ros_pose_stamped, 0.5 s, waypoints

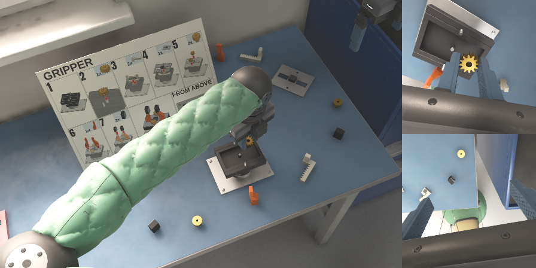R 668 -213 287, 0 0 -100, 0 -100 0, 110. L 667 120 117, 0 0 -100, 13 -99 0, 26. Camera 257 397 969, 49 -19 -85, -48 -88 -8
right_pose: {position: {x: 0.6685, y: -0.2131, z: 0.2873}, orientation: {x: 1.000, y: 0.000, z: -0.001, w: 0.000}}
right_gripper: {position: 0.1100}
left_pose: {position: {x: 0.6669, y: 0.1195, z: 0.1170}, orientation: {x: 0.998, y: 0.066, z: 0.002, w: 0.002}}
left_gripper: {position: 0.0260}

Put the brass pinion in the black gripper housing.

right_pose: {position: {x: 0.6690, y: -0.2126, z: 0.2873}, orientation: {x: 1.000, y: 0.000, z: -0.001, w: 0.001}}
left_pose: {position: {x: 0.6622, y: 0.1460, z: 0.1037}, orientation: {x: 0.998, y: 0.059, z: -0.002, w: 0.001}}
left_gripper: {position: 0.0210}
